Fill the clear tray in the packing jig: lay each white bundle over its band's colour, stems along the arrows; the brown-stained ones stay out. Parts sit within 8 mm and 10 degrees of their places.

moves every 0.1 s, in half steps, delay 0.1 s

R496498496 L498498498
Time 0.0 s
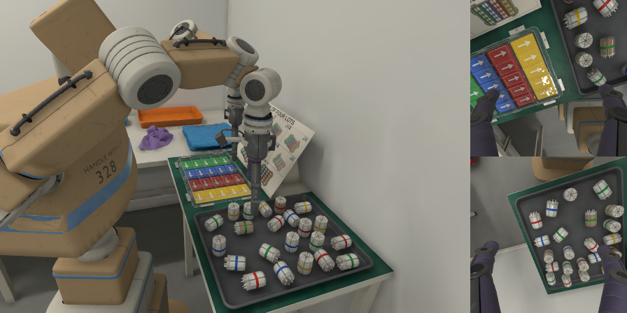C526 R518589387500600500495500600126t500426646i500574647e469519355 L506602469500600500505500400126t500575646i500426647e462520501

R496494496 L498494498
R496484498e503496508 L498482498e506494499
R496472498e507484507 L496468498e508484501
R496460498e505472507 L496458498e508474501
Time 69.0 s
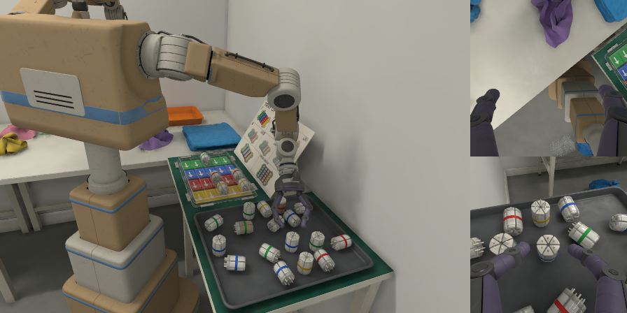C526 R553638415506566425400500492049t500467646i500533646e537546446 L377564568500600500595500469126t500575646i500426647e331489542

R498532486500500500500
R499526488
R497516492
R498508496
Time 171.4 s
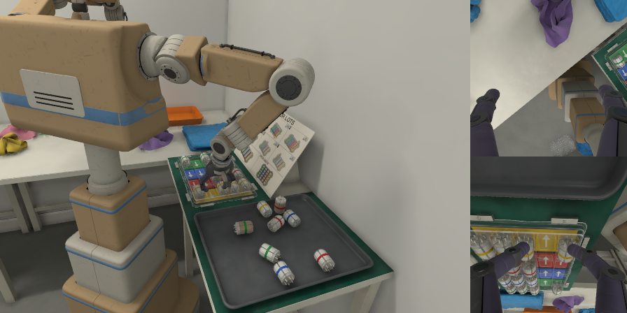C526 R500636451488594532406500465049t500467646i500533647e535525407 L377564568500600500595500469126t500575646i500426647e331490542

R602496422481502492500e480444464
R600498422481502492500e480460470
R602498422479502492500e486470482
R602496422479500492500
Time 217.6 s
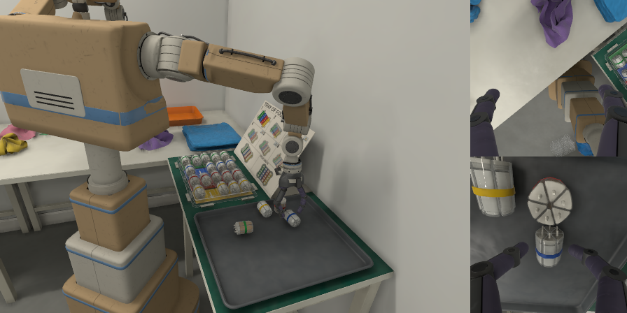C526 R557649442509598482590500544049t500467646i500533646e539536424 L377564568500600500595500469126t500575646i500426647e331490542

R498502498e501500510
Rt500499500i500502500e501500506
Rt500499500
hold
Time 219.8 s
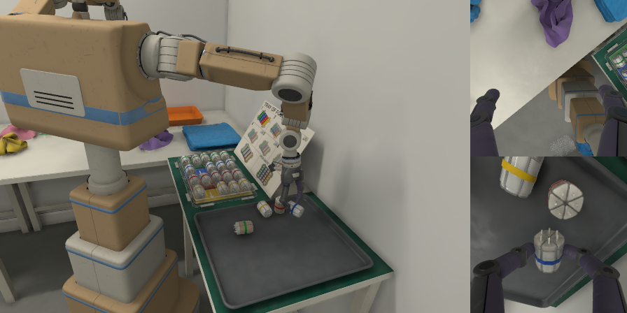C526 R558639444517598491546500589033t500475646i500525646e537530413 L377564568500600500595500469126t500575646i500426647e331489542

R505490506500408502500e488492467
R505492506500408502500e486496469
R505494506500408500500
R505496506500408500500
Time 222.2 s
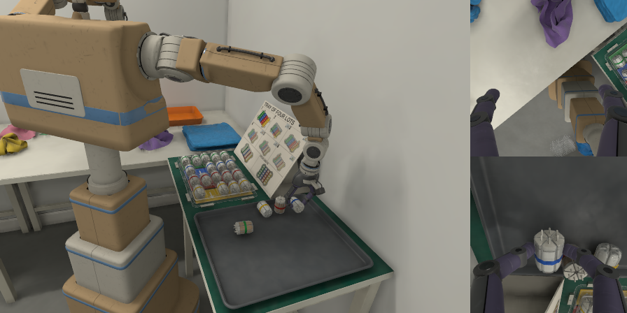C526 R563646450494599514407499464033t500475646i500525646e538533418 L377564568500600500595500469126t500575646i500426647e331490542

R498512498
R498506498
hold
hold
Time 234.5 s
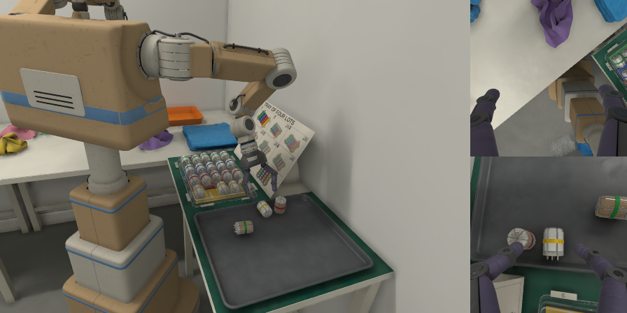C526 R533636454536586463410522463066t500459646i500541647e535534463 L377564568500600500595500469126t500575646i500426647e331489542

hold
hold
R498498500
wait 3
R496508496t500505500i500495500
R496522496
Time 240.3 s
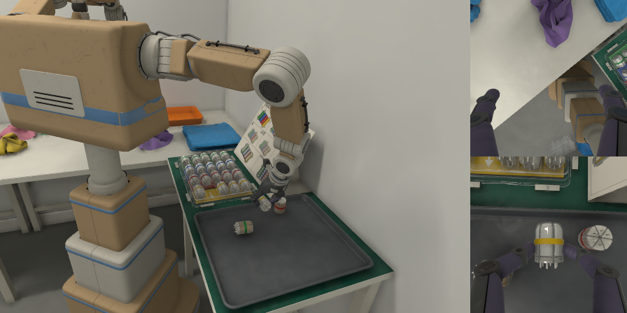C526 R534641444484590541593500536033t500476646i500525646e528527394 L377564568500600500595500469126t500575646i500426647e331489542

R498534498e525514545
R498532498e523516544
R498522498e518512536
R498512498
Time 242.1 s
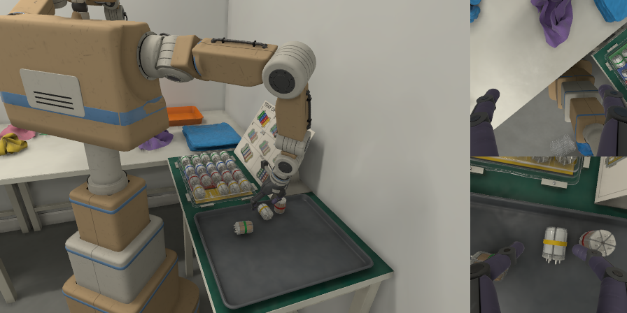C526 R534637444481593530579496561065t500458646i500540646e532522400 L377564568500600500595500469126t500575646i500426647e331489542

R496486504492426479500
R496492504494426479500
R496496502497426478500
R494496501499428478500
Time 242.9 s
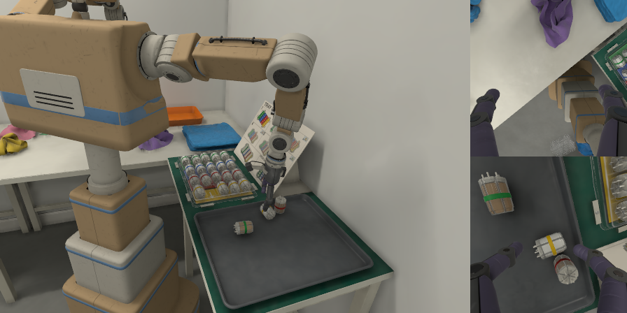C526 R534636445492599513487486598066t500458646i500541646e533520404 L377564568500600500595500469126t500575646i500426647e331489542

R498496498505466491500
R498496500504480496500
R496498498502492498500
hold
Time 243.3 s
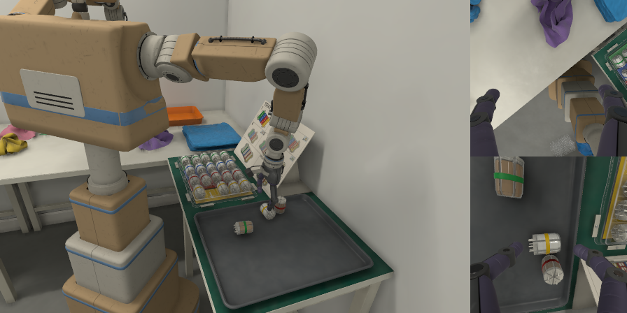C526 R533636445494599515464483592066t500458646i500541646e533520403 L377564568500600500595500469126t500575646i500426647e331489541

R498496498
hold
hold
hold
R509504505500498500500
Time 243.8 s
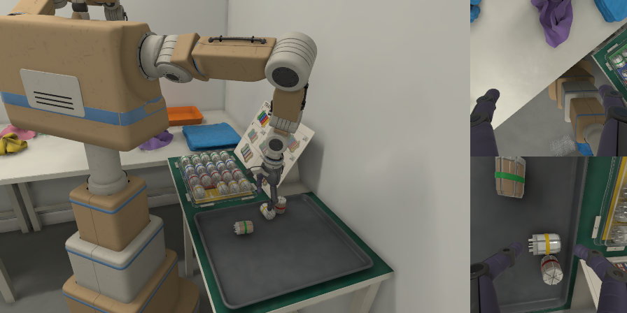C526 R533636445494599516465483592066t500458646i500541646e533520403 L377564568500600500595500469126t500575646i500426647e331489541

R517512508500496500500
R519528510500494500500
R517540508
R509540505
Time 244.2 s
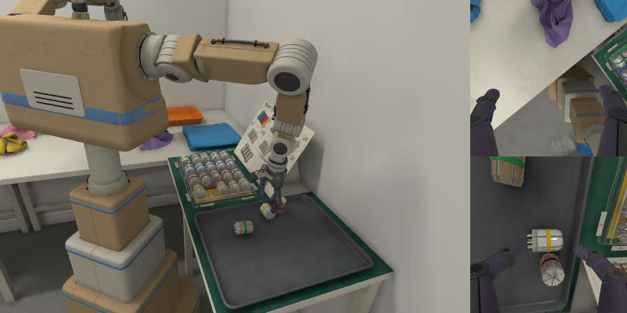C526 R538642447493599515462483591066t500458646i500541646e535525407 L377564568500600500595500469126t500575646i500426647e331489542

R500534502
R498522500
R498512498
hold
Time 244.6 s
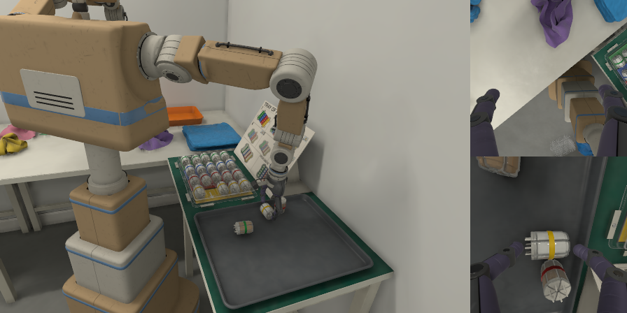C526 R538648447493599515462483591066t500458646i500541646e537529411 L377564568500600500595500469126t500575646i500426647e331489541

R498498498
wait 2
Rt500505500i500495500
hold
Rt500505500i500495500
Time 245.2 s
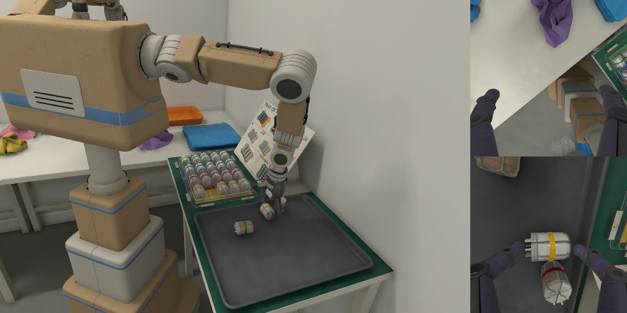C526 R538648447493599515462483591059t500462646i500538646e537529411 L377564568500600500595500469126t500575646i500426647e331489541

Rt500505500i500495500
Rt500505500i500495500
Rt500505500i500495500
Rt500502500
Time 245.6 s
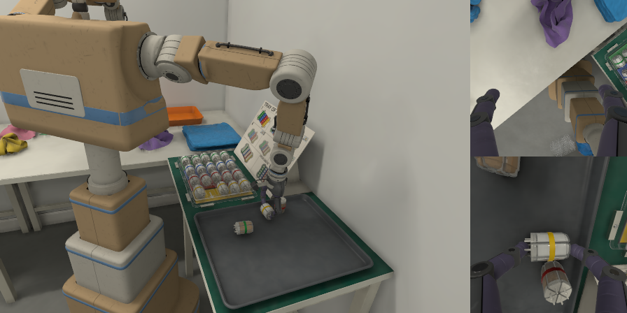C526 R538648447493599515462483591051t500467646i500534647e537529411 L377564568500600500595500469126t500575646i500426647e331489541

Rt500505499i500491499
Rt500509498i500485497
hold
R496488498t500511498i500484496
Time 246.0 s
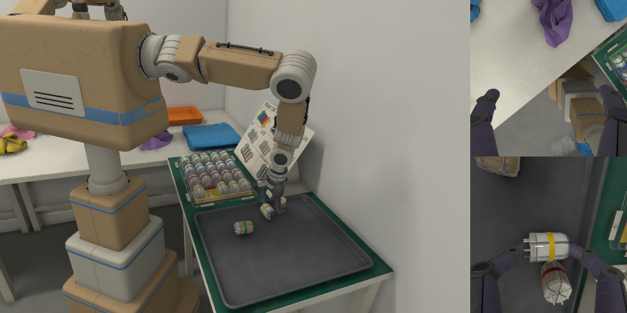C526 R538648447493599515462483591047t500468646i500532647e537529411 L377564568500600500595500469126t500575646i500426647e331489541

R496472500
R477458511
R447450528496500498500i500484496
R418456544494500497500
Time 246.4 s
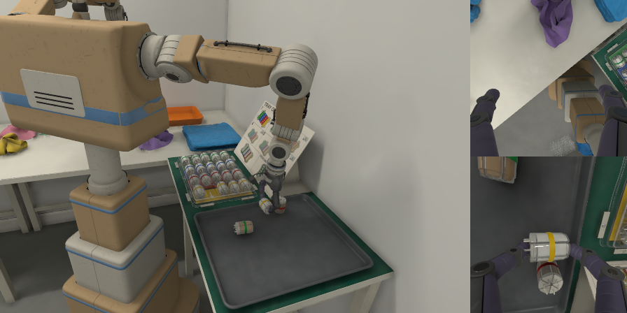C526 R533641450494599514462485591047t500468646i500532647e536525408 L377564568500600500595500469126t500575646i500426647e331489541

R401472554492502497500
R390484561490502497500
R390492563490502497500
R394498559492502497500e508574622
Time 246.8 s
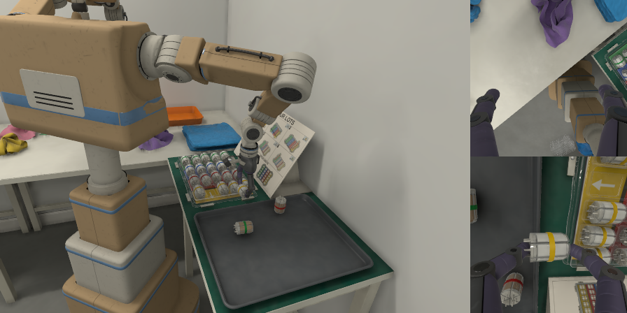C526 R508637464497600507463492593047t500468646i500532647e539535421 L377564568500600500595500469126t500575646i500426647e331489541

R392498559491502495500e496574654
R401496554491502495500e480564657
R417496546492502497500e466542643
R437498531e464518611
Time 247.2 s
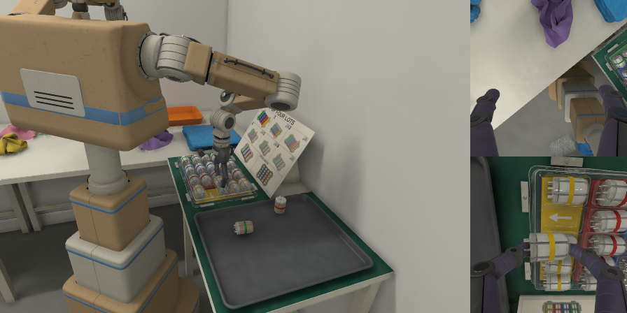C526 R490637475499600502463498593047t500468646i500532647e535548452 L377564568500600500595500469126t500575646i500426647e331489541

R460498519496500498500e472504576
R479498508498500498500e483500544
hold
R498498498
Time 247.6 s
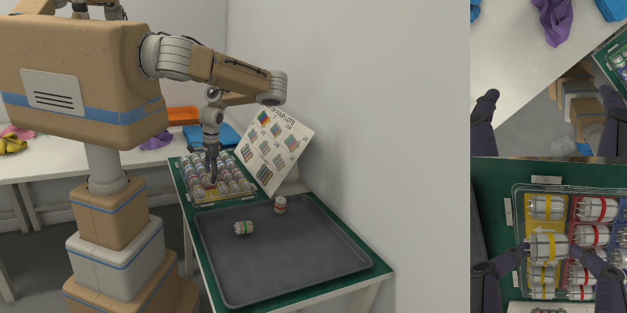C526 R485637478500600500463500593047t500468646i500532647e532548463 L377564568500600500595500469126t500575646i500426647e331489541

hold
hold
R498506498
R498518498
R498528498
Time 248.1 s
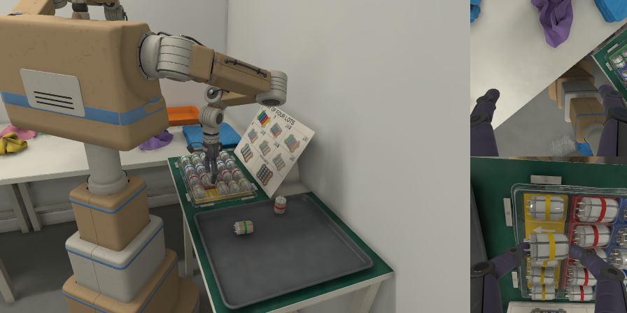C526 R485639478500600500463500593047t500468646i500532647e531550462 L377564568500600500595500469126t500575646i500426647e331489541

R498532498
R500530496
R500524498500500500500
R498514498
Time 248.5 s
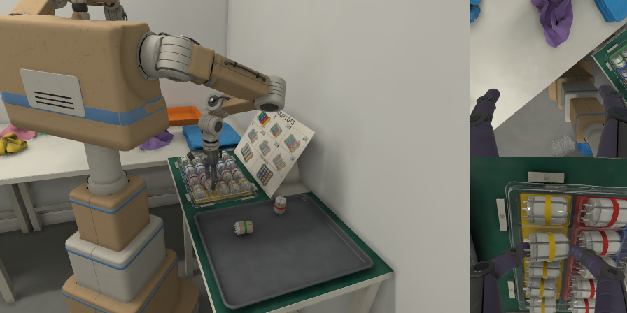C526 R485646477500600500464500593047t500468646i500532647e530554461 L377564568500600500595500469126t500575646i500426647e331489541

R498506498
R498502498
hold
hold
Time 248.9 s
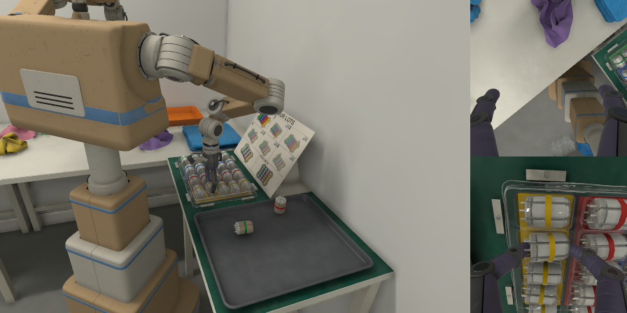C526 R485648477500600500464500593047t500468646i500532646e530554461 L377564568500600500595500469126t500575646i500426647e331489541

R500496496t500508499i500488498
R501496494t500503500i500496500
R501498492t500499500i500501500
R501498490t500497500i500503500
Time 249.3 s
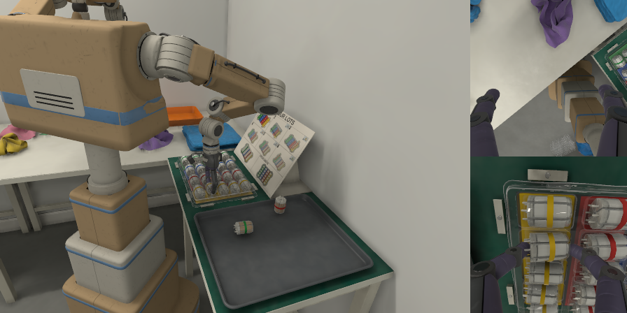C526 R486648476500600500464500593050t500467646i500534647e531554460 L377564568500600500595500469126t500575646i500426647e331489541

R501496492t500495500i500504500
R499490494t500490500i500508500
R500478496t500493500i500506500
R500460500500498500500
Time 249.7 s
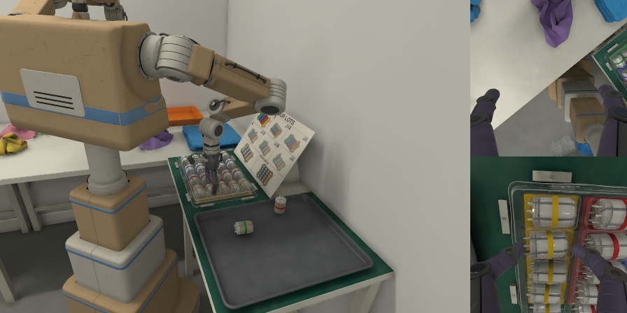C526 R486646475500600500464500593065t500459646i500540647e531553459 L377564568500600500595500469126t500575646i500426647e331489541

R499432508498486502500e512450521
R500410516497468506500e512416531
R501414528493448509500e508408533
R502424536491432509500e500418532
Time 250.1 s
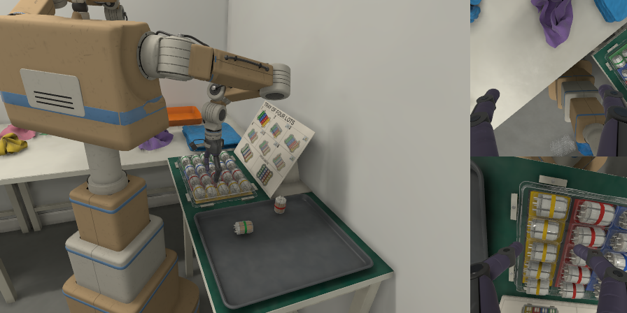C526 R486629479496600498444499583066t500458646i500541647e534538464 L377564568500600500595500469126t500575646i500426647e331489541

R503438542489422509500e488434538
R501452544487420510500e479440549
R501460544485420508500e466444558
R501462544485420506500e455444566
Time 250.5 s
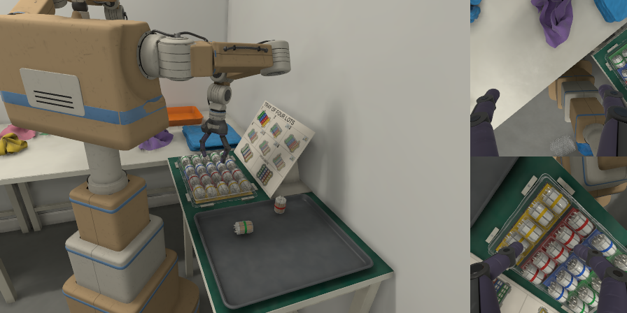C526 R487619488494599486407500537066t500458646i500541647e530525473 L377564568500600500595500469126t500575646i500426647e331489542

R501464542484422502500e445454569
R499466540486424500500e437452568
R498470534488434499500e440458557
R499476528490446497500e451470544
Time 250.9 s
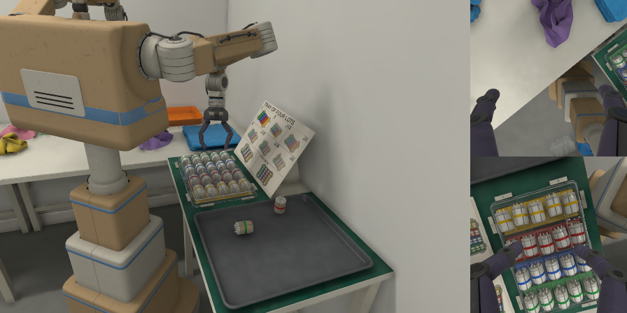C526 R488612497504597474402500482066t500458646i500541647e518514486 L377564568500600500595500469126t500575646i500426647e331489541

R500484516494464497500e463486530
R499490508496480498500e480494516
R500494504498490500500e487498510
hold
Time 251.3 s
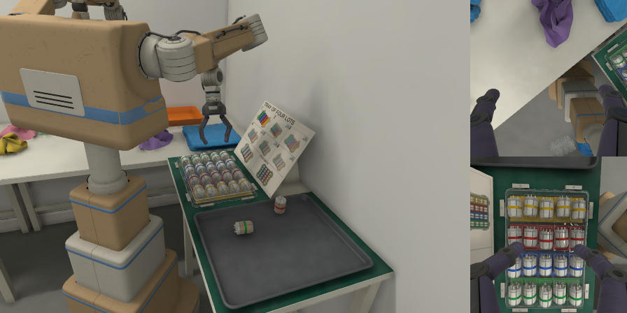C526 R488610500510595472407499464066t500458646i500541647e513512490 L377564568500600500595500469126t500575646i500426647e331489541

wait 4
R500498496
hold
hold
hold
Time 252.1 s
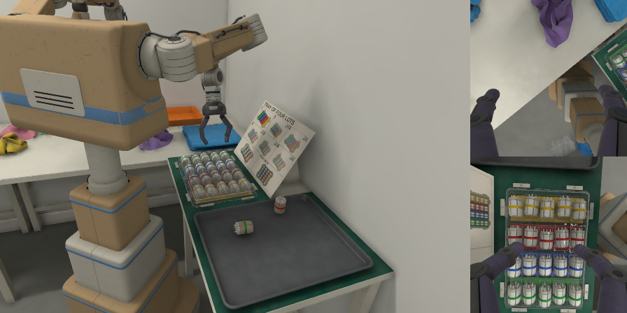C526 R488610500510595472407499464066t500458646i500541647e513512490 L377564568500600500595500469126t500575646i500426647e331489541

hold
hold
hold
hold
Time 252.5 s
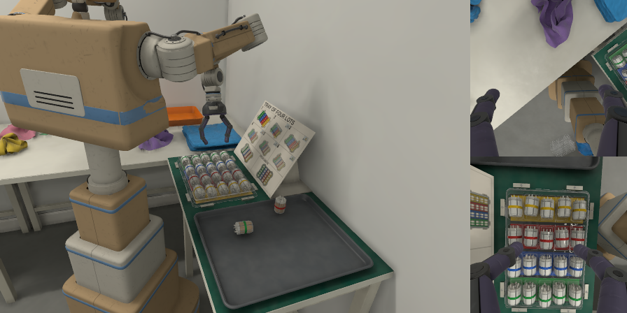C526 R488610500510595472407499464066t500458646i500541647e513512490 L377564568500600500595500469126t500575646i500426647e331489541

hold
hold
hold
hold
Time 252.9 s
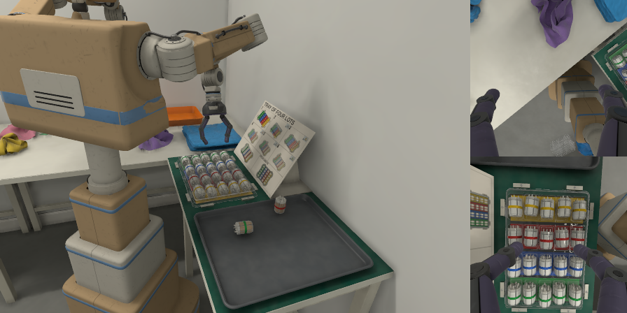C526 R488610500510595472407499464066t500458646i500541647e513512490 L377564568500600500595500469126t500575646i500426647e331489541

done
